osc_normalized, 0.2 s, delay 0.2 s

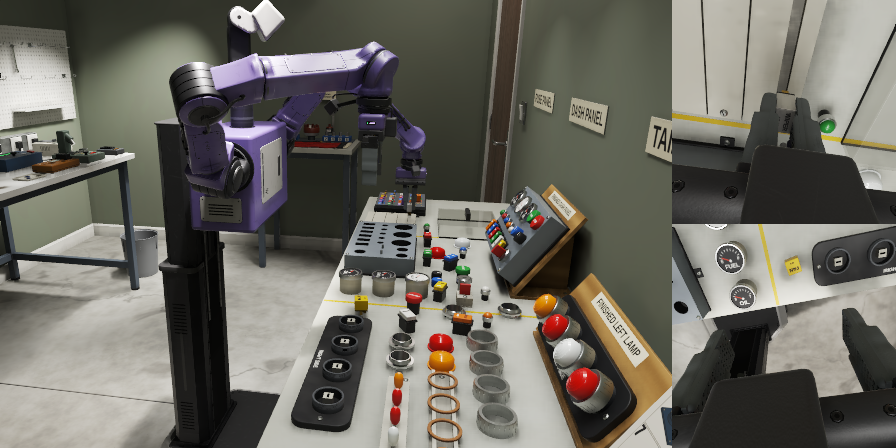R 431 -311 304, 0 0 -100, 0 -100 0, 94. L 495 319 78, 1 0 -100, 100 0 1, 14. Base. Camera 535 -1384 520, -16 94 -29, 99 17 1

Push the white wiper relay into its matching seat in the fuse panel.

[0.000, 0.000, 0.000, 0.000, 0.000, 0.000, -1.00, -0.016, 0.283, 0.020, 0.000, 0.000, 0.000, 0.99, 0.000, 0.000, 0.000]
